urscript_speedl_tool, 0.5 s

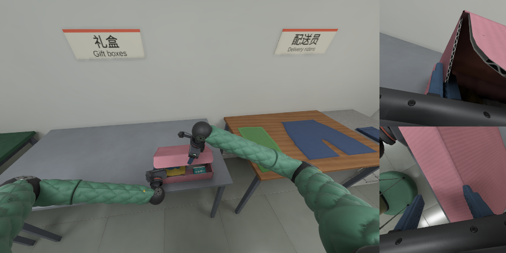R 5 560 443, -23 96 13, 13 -10 99, 69. L -212 677 495, -19 -5 98, 98 -9 19, 3. Base. Camera 819, 0 62 78, 100 0 0

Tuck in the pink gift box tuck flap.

speedl(in_tool([0.070, 0.058, 0.062, 0.37, -0.39, -0.35]), a=5) # right
rq_move(95) # right
speedl(in_tool([0.000, -0.001, 0.000, 0.00, 0.00, 0.00]), a=5) # left
rq_move(247) # left
set_base([0.000, 0.000, 0.000])
